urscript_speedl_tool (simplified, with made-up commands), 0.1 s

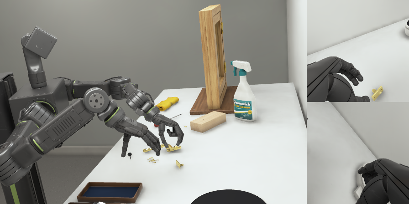R -96 434 967, 0 100 0, 100 0 -1, 81, tips 13 -10 103, 18 89 104, 3 90 105, -11 90 102, -24 88 86. L -2 526 1209, 5 93 -36, -100 7 4, 28, tips 13 -19 104, 20 -60 105, 6 -60 105, -8 -34 56, -18 -33 50. Camera 1464, -4 29 96, 99 13 0

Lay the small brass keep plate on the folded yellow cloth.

right: speedl(in_tool([0.000, 0.000, 0.000, 0.00, 0.00, 0.00]), a=5)
right: rq_move(0)
right: set_thumb([0.000, 0.000, 0.000])
right: set_index([0.000, 0.000, 0.000])
right: set_middle([0.000, 0.000, 0.000])
right: set_ring([0.000, 0.000, 0.000])
right: set_little([0.000, 0.000, 0.000])
left: speedl(in_tool([0.057, -0.012, 0.032, -0.04, 0.00, -0.06]), a=5)
left: rq_move(166)
left: set_thumb([0.000, 0.000, 0.000])
left: set_index([0.000, 0.000, 0.000])
left: set_middle([0.000, 0.000, 0.000])
left: set_ring([0.000, 0.000, 0.000])
left: set_little([0.000, 0.000, 0.000])
